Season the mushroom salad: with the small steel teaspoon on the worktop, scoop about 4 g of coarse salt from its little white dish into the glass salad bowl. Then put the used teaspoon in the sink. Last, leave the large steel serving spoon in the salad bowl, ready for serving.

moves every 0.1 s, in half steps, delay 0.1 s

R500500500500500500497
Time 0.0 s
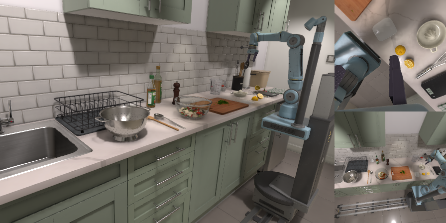C516 R671519733479597489477506597072e734475675

R501512510500498502500
R503530529500492502492
R504548549500488504500
R507562561497484506494
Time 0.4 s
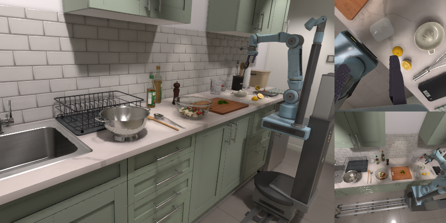C516 R671523737478597488473506596064e733476677

R508570569497482506500
R507574573499480506494
R507576573499480506500
R507574573499482506495
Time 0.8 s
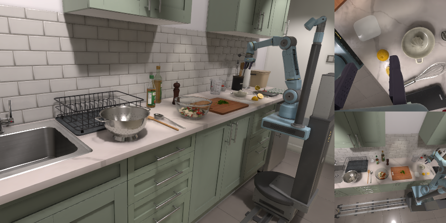C516 R673539752475595483460506591052e726479689

R507576573499482506500
R507576571499480506494
R507574573499480506500
R507576575499482506495
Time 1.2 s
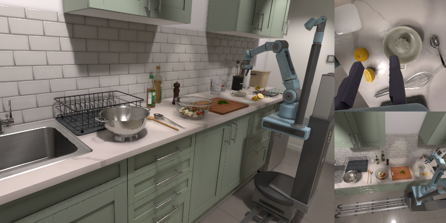C516 R674555768474594478446505584041e720485705

R507574573499482506500
R507574571499480506494
R507576571499480506500
R507576573499482506496
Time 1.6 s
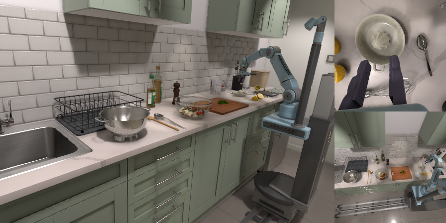C516 R676572785473592473434503575030e717497723

R508568567499484506500
R507562559499484506500
R507548545500488504500
R505530529500492502500
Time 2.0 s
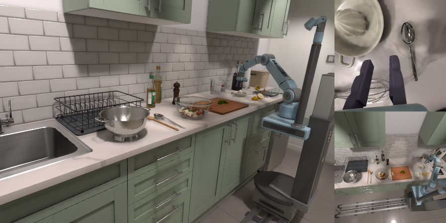C516 R678587799473591468425501566026e716513739

R500514514
R499506506
hold
hold
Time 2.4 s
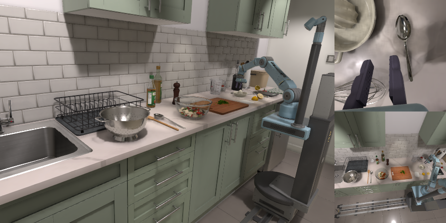C516 R678590802473591468423500564026e716519744

R500510514502498500500
R498522530502496498500
R497534542502494496500
R496538548504492497500
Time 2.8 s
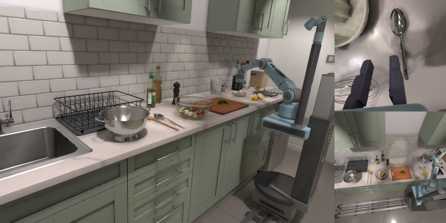C516 R678593806475591468422500563026e715523746

R499538542504492497500
R500538532504494499500
R502532518
R503526506
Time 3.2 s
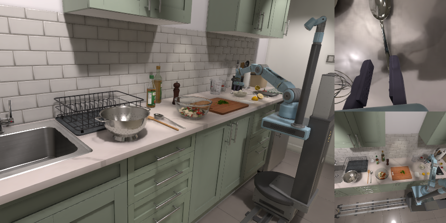C516 R677601814478593469419500559026e713537753

R502520500
R502514498
R502508498
R502508498500500500475
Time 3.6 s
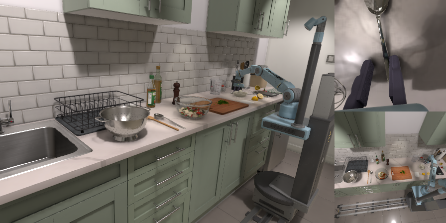C516 R678605814478593470419500559025e713539754

hold
hold
hold
hold
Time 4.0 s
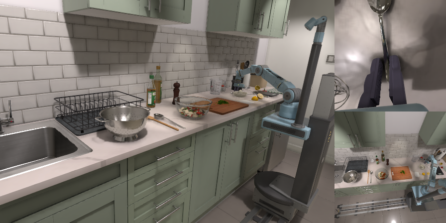C516 R679605814478593469419500559008e714538754

hold
R498492500
R498476498
R505450491
